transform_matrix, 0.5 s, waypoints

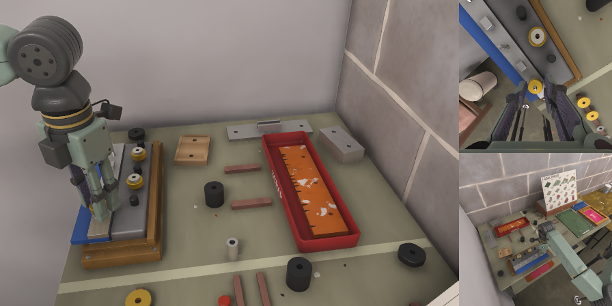R 671 -41 82, 0 0 -100, -3 -100 0, 32. Base. Camera 391 -442 484, 71 39 -59, 47 -88 -3
matrix: 1.000 -0.027 0.003 0.671 -0.027 -1.000 0.000 -0.041 0.003 0.000 -1.000 0.082; gripper: 0.032
base: 0.000 0.000 0.000

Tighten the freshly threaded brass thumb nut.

matrix: 0.408 0.913 0.001 0.671 0.913 -0.408 0.003 -0.041 0.004 0.000 -1.000 0.082
